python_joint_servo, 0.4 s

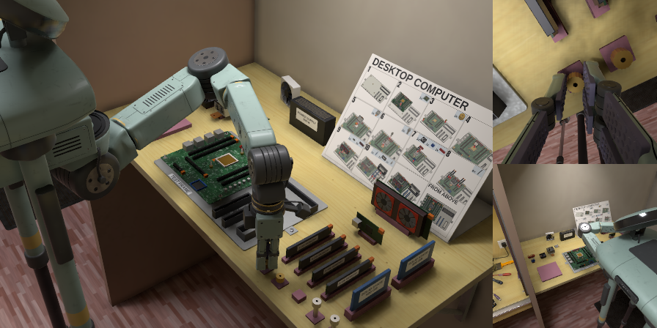R joints -11 106 84 122 73 86 -82, 467 -318 883, 0 0 -100, -51 -86 0, 16. Torso joints 618. Base. Camera -71 -976 1761, 48 65 -60, 80 -59 0
arm.servo_j([-0.184, 1.854, 1.464, 2.133, 1.273, 1.507, -1.424])
arm.gripper.move(0.016)
torso.move(0.618)
base.move(0.000, 0.000, 0.000)

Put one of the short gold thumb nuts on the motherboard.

arm.servo_j([-0.365, 1.906, 1.341, 2.225, 1.170, 1.538, -1.656])
arm.gripper.move(0.008)
